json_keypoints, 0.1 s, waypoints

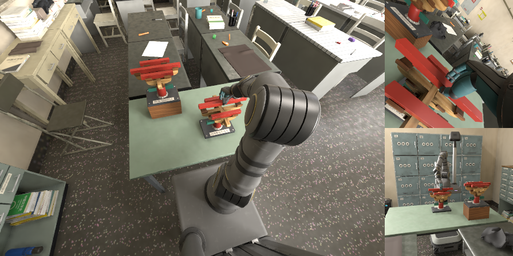R 455 -145 237, 3 3 -100, 100 0 3, 16, tips 14 26 104, 18 54 106, 4 54 105. Base. Head -15 57. Camera 7 140 763, 53 -14 -84, -26 -97 0
{"arm": {"points": [450.7, -148.3, 356.9, 436.9, -145.2, 236.5, 472.4, -145.1, 237.6], "thumb": [13.9, 26.0, 104.1], "index": [18.0, 54.2, 105.6], "middle": [3.9, 54.0, 105.0]}, "base": [0.0, 0.0, 0.000], "head": [-0.263, 0.994]}

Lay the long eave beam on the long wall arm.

{"arm": {"points": [452.0, -149.0, 343.8, 444.7, -145.4, 223.6, 466.2, -145.3, 224.3], "thumb": [13.9, 36.2, 101.0], "index": [17.7, 48.8, 104.2], "middle": [4.0, 49.0, 103.0]}, "base": [0.0, 0.2, 0.000], "head": [-0.255, 0.994]}
